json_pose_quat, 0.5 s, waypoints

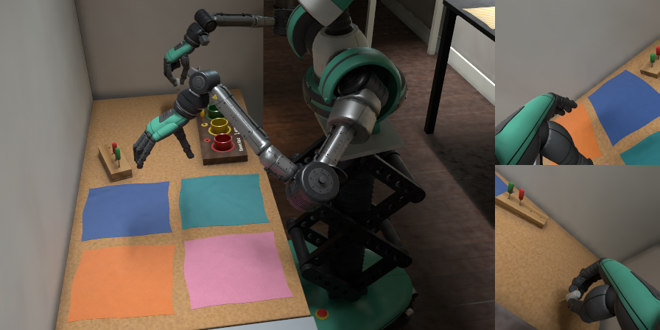R 490 -347 936, 1 0 -100, 100 5 1, 5, tips 16 36 124, 24 58 126, 7 55 126, -10 43 56, -22 42 51. L 540 254 1027, 0 0 -100, -100 0 0, 96, tips 15 12 123, 21 -106 124, 4 -106 125, -12 -107 122, -28 -104 102. Base. Camera 500 1403 1763, -11 -82 -56, -99 15 -1
{"right": {"position": [0.490, -0.347, 0.936], "rotation": [0.003, 0.688, 0.726, 0.001], "gripper": 0.005, "thumb": [0.016, 0.036, 0.124], "index": [0.024, 0.058, 0.126], "middle": [0.007, 0.055, 0.126], "ring": [-0.010, 0.043, 0.056], "little": [-0.022, 0.042, 0.051]}, "left": {"position": [0.540, 0.254, 1.027], "rotation": [0.001, 0.706, -0.708, 0.001], "gripper": 0.096, "thumb": [0.015, 0.012, 0.123], "index": [0.021, -0.106, 0.124], "middle": [0.004, -0.106, 0.125], "ring": [-0.012, -0.107, 0.122], "little": [-0.028, -0.104, 0.102]}, "base": [0.000, 0.000, 0.000]}

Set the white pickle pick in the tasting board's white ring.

{"right": {"position": [0.434, -0.413, 0.928], "rotation": [-0.002, 0.705, 0.709, 0.000], "gripper": 0.000, "thumb": [0.016, 0.048, 0.121], "index": [0.023, 0.051, 0.123], "middle": [0.006, 0.050, 0.123]}, "left": {"rotation": [0.001, 0.707, -0.708, 0.000]}}
